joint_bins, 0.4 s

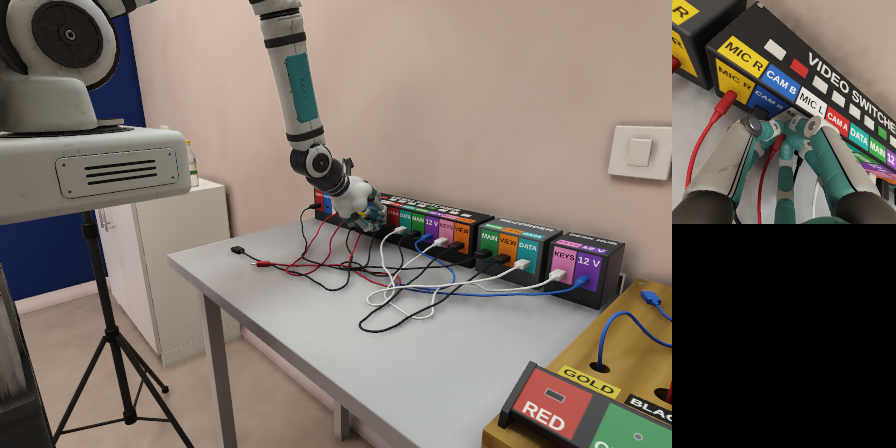R joints -9 51 115 14 -35 104, 674 58 62, 75 -3 -67, -24 -94 -23, 10, tips 0 -12 145, 11 -4 145, 6 9 145, -7 15 147, -15 -8 146. Torso joints 807. Base. Camera -31 -608 350, 62 72 -29, 75 -66 -3

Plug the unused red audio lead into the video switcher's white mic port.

129 130 121 129 133 126 0 128 128 128 128 128 128 128 128 128 128 128 128 128 128 128 128 128 128 128
